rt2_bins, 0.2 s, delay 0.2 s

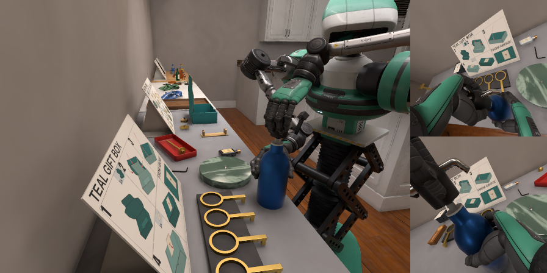R 520 113 906, 59 69 -42, 76 -65 0, 80, tips 15 -2 124, 21 93 126, 4 94 125, -12 93 122, -28 93 108. L 513 106 1049, 0 1 -100, -100 -5 0, 39, tips 16 -20 124, 21 -73 125, 4 -74 125, -12 -68 122, -28 -69 109. Base. Camera 996 523 1256, -47 -80 -37, -86 50 1

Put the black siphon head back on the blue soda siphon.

0 128 128 128 128 128 128 89 128 130 127 128 126 128 128 125 127 128 128 128 128 128 128 128 128 126 128 128 128 191 128 128 128 128 128 128 128 128 128 128 128 128 128 128 128 128 128 128
